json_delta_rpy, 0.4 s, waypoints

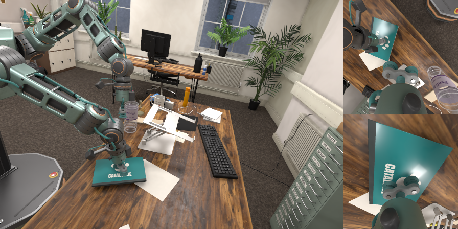R 704 -21 661, 11 15 -98, -84 54 -1, 0. L 638 105 822, 12 -18 -98, -51 83 -22, 40. Camera 942 -505 1191, -15 88 -45, 96 24 15

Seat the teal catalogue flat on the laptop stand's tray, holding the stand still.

{"right": {"position": {"x": 0.3, "y": 1.1, "z": -19.4}, "rotation": {"roll": 0.0, "pitch": 0.0, "yaw": 2.0}, "grip": 1.00}, "left": {"position": {"x": 8.1, "y": -20.3, "z": -20.5}, "rotation": {"roll": 2.4, "pitch": -3.1, "yaw": -17.6}}}
